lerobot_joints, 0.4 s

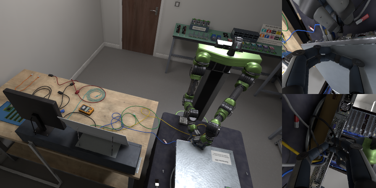R joints -2 9 117 2 -85 -36, 670 -137 913, 87 44 -22, 2 42 91, 2, tips 0 -9 143, 12 15 146, -12 5 144. L joints -28 63 46 -14 -96 -81, 728 -166 937, 6 -52 -85, 38 80 -47, 0, tips 0 0 125, 12 -4 127, -12 -3 129. Torso joints 480. Base. Camera 1466 -523 2107, -70 -11 -70, -24 97 8
{"right_j1.pos": -2.4, "right_j2.pos": 9.1, "right_j3.pos": 116.9, "right_j4.pos": 2.0, "right_j5.pos": -84.8, "right_j6.pos": -35.9, "right_grip.pos": 2, "right_thumb_x.pos": 0.0, "right_thumb_y.pos": -9.5, "right_thumb_z.pos": 142.6, "right_index_x.pos": 11.5, "right_index_y.pos": 14.6, "right_index_z.pos": 146.4, "right_middle_x.pos": -11.5, "right_middle_y.pos": 5.3, "right_middle_z.pos": 144.1, "left_j1.pos": -28.2, "left_j2.pos": 63.2, "left_j3.pos": 45.6, "left_j4.pos": -13.6, "left_j5.pos": -96.4, "left_j6.pos": -81.5, "left_grip.pos": 0, "left_thumb_x.pos": 0.0, "left_thumb_y.pos": 0.4, "left_thumb_z.pos": 125.4, "left_index_x.pos": 11.5, "left_index_y.pos": -3.8, "left_index_z.pos": 127.0, "left_middle_x.pos": -11.5, "left_middle_y.pos": -2.6, "left_middle_z.pos": 129.4, "t1.pos": 479.5, "forward.pos": 0.0, "left.pos": 0.0, "turn_left.pos": 0.0}

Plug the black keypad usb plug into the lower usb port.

{"right_j1.pos": -1.3, "right_j2.pos": 9.6, "right_j3.pos": 116.1, "right_j4.pos": 5.0, "right_j5.pos": -84.6, "right_j6.pos": -36.8, "right_grip.pos": 0, "right_thumb_x.pos": 0.0, "right_thumb_y.pos": 0.3, "right_thumb_z.pos": 138.2, "right_index_x.pos": 11.5, "right_index_y.pos": 14.5, "right_index_z.pos": 146.5, "right_middle_x.pos": -11.5, "right_middle_y.pos": -13.6, "right_middle_z.pos": 133.0, "left_j1.pos": -28.2, "left_j2.pos": 62.8, "left_j3.pos": 45.4, "left_j4.pos": -13.6, "left_j5.pos": -95.8, "left_j6.pos": -81.4, "left_grip.pos": 0, "left_thumb_x.pos": 0.0, "left_thumb_y.pos": 2.4, "left_thumb_z.pos": 126.4, "left_index_x.pos": 11.5, "left_index_y.pos": -2.8, "left_index_z.pos": 129.0, "left_middle_x.pos": -11.5, "left_middle_y.pos": -3.6, "left_middle_z.pos": 129.4, "t1.pos": 479.1, "forward.pos": 0.0, "left.pos": 0.0, "turn_left.pos": 0.0}
